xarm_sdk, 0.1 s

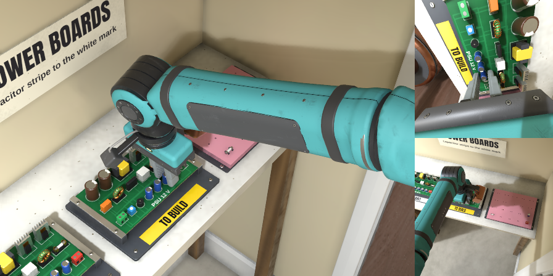R 715 95 30, 2 -15 -99, 99 14 0, 19. Camera 173 539 873, 48 -48 -73, -68 -73 3
arm.set_servo_cartesian([714.9, 94.9, 30.2, -180.0, 9.0, 98.0])
arm.set_gripper_position(146)

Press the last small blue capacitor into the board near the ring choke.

arm.set_servo_cartesian([714.8, 95.1, 31.2, -179.9, 9.0, 98.0])
arm.set_gripper_position(201)
